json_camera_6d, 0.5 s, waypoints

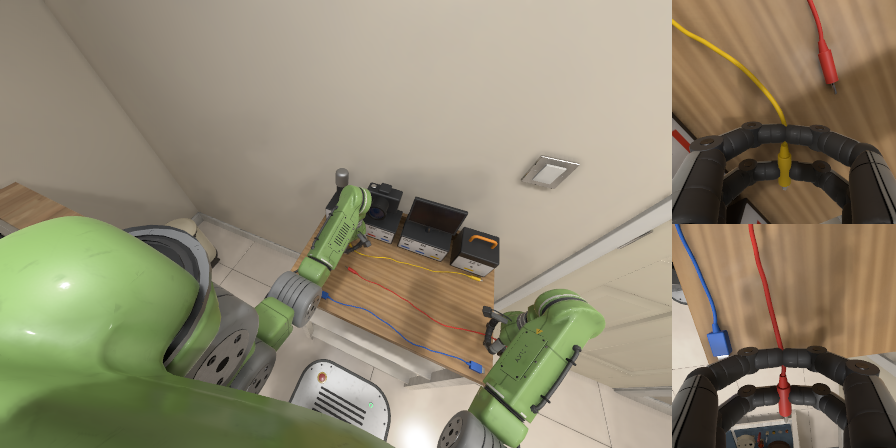R 443 327 631, -1 61 79, 52 -68 52, 0, tips 19 -6 129, 18 5 129, -18 10 128, -18 -11 128. L 54 86 839, 0 61 79, -85 42 -32, 0, tips 18 6 130, 18 -4 130, -18 -9 129, -18 11 129. Base. Camera 749, 0 -61 -79
{"right": {"position": [0.443, 0.327, 0.631], "rotation": [-0.856, -0.414, 0.309, 0.517, -0.679, 0.522], "gripper": 0.000, "thumb": [0.019, -0.006, 0.129], "index": [0.018, 0.005, 0.129], "middle": [-0.018, 0.010, 0.128], "ring": [-0.018, -0.011, 0.128]}, "left": {"position": [0.054, 0.086, 0.839], "rotation": [0.530, 0.673, -0.516, -0.848, 0.422, -0.321], "gripper": 0.000, "thumb": [0.018, 0.006, 0.130], "index": [0.018, -0.004, 0.130], "middle": [-0.018, -0.009, 0.129], "ring": [-0.018, 0.011, 0.129]}, "base": [0.000, 0.000, 0.000]}

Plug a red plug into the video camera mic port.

{"right": {"position": [0.449, 0.338, 0.622], "rotation": [-0.845, -0.425, 0.325, 0.535, -0.666, 0.520], "gripper": 0.000, "thumb": [0.018, 0.019, 0.107], "index": [0.018, -0.029, 0.094], "middle": [-0.018, -0.025, 0.096], "ring": [-0.018, 0.024, 0.096]}, "left": {"position": [0.109, 0.110, 0.815], "rotation": [-0.086, 0.787, -0.611, -0.996, -0.069, 0.052], "gripper": 0.000, "thumb": [0.018, -0.020, 0.106], "index": [0.018, 0.032, 0.091], "middle": [-0.018, 0.028, 0.093], "ring": [-0.018, -0.025, 0.096]}, "base": [0.000, 0.000, 0.000]}
